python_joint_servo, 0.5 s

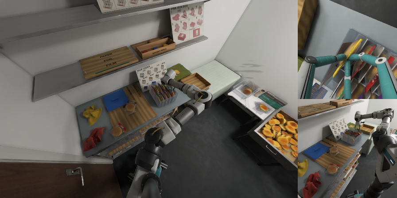R joints 67 130 -86 104 84 -77 -69, 27 -837 156, -21 -23 -95, 65 69 -31, 3, tips 0 -9 199, 6 4 199, -6 4 199. Torso joints 390. Base. Head -68 56. Camera 14 -79 1053, 21 -51 -84, -93 -37 0
arm.servo_j([1.168, 2.268, -1.506, 1.809, 1.460, -1.343, -1.211])
arm.gripper.move(0.003)
arm.move_thumb(0.000, -0.009, 0.199)
arm.move_index(0.006, 0.004, 0.199)
arm.move_middle(-0.006, 0.004, 0.199)
torso.move(0.390)
base.move(0.000, 0.000, 0.000)
head.move(-1.190, 0.982)

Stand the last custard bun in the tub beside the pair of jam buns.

arm.servo_j([1.165, 2.276, -1.532, 1.826, 1.447, -1.320, -1.261])
arm.gripper.move(0.000)
arm.move_thumb(0.000, -0.006, 0.198)
arm.move_index(0.003, 0.002, 0.198)
arm.move_middle(-0.006, 0.003, 0.199)
head.move(-1.188, 0.982)
